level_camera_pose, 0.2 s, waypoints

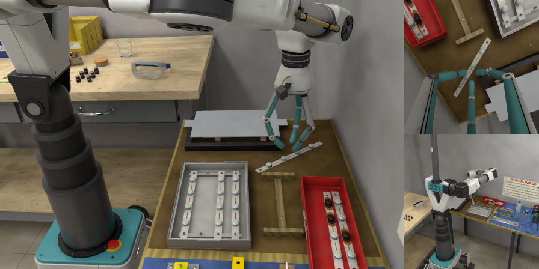R 177 494 739, 0 100 0, -50 0 86, 24, tips 0 -19 199, 16 9 199, -16 9 199. Camera 1234, -4 52 85, 100 7 0
R544624435500600500450500586024t500500500i500500500m500500500

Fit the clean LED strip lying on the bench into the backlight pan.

R544624435500600500449500586024
